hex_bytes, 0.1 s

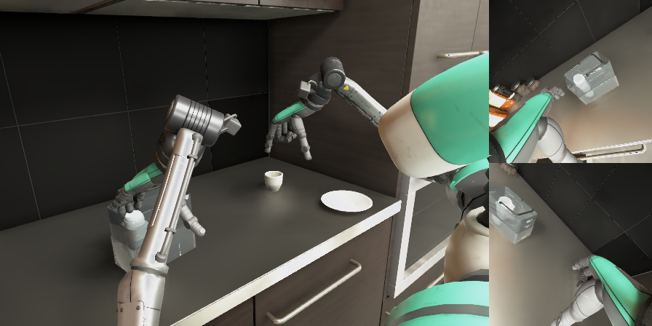R 100 255 838, 0 100 0, -81 0 59, 71, tips 15 -12 123, 15 104 124, 6 44 74, -10 40 67, -21 39 60. L -145 287 530, 0 100 0, 81 0 -59, 96, tips 15 36 107, 21 -129 108, 4 -130 108, -13 -130 105, -30 -123 86. Camera 467, -1 32 95, 100 3 0

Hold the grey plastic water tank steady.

8488318007FC81C8396E88018457F58007B27F78008008008008008008008008007FE7DA80D7F3854800000800800800800800800800800800800800800800800800
